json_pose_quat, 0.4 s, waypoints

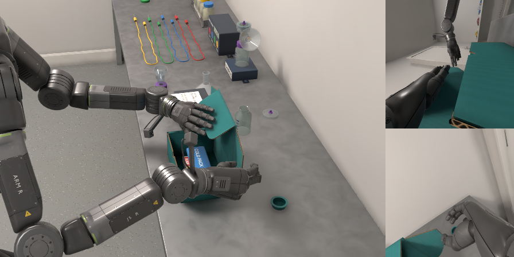R 530 -360 185, 68 63 -37, 68 -73 0, 32, tips 15 23 124, 24 70 125, 6 70 125, -10 40 66, -21 39 60. L 563 -127 124, 69 -61 -39, 33 74 -58, 30, tips 56 -104 74, 27 -144 95, 3 -154 101, -17 -144 98, -40 -122 85. Base. Camera -12 -1252 1009, 34 75 -57, 91 -41 0
{"right": {"position": [0.530, -0.360, 0.185], "rotation": [0.205, -0.772, -0.301, -0.521], "gripper": 0.032, "thumb": [0.015, 0.023, 0.124], "index": [0.024, 0.070, 0.125], "middle": [0.006, 0.070, 0.125], "ring": [-0.010, 0.040, 0.066], "little": [-0.021, 0.039, 0.060]}, "left": {"position": [0.563, -0.127, 0.124], "rotation": [0.423, 0.014, 0.832, -0.357], "gripper": 0.030, "thumb": [0.056, -0.104, 0.074], "index": [0.027, -0.144, 0.095], "middle": [0.003, -0.154, 0.101], "ring": [-0.017, -0.144, 0.098], "little": [-0.040, -0.122, 0.085]}, "base": [0.000, 0.000, 0.000]}

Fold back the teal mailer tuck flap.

{"right": {"thumb": [0.015, 0.023, 0.125], "index": [0.023, 0.070, 0.126]}, "left": {"position": [0.541, -0.111, 0.147], "rotation": [0.337, -0.012, 0.879, -0.336], "gripper": 0.028, "index": [0.026, -0.145, 0.095], "middle": [0.006, -0.150, 0.105], "ring": [-0.018, -0.144, 0.098]}}
